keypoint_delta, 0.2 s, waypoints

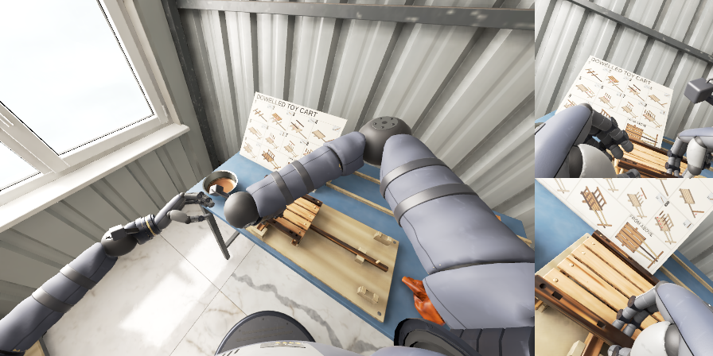R -2 500 300, 1 100 1, 56 -2 83, 13, tips 15 32 125, 24 61 126, 6 61 125, -10 43 56, -22 42 51. L -174 446 294, 95 32 4, -9 38 -92, 20, tips 15 -29 124, 21 -64 126, 4 -64 125, -12 -65 122, -28 -67 110. Base. Camera 581, 0 73 69, 100 0 0

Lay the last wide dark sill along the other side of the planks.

R500499500508501511493501489t501513496i499494498m500494497r501499500l501499501 L500500500500501496501498504t500501501i500501500m500500500r500500500l500500500 B500500500
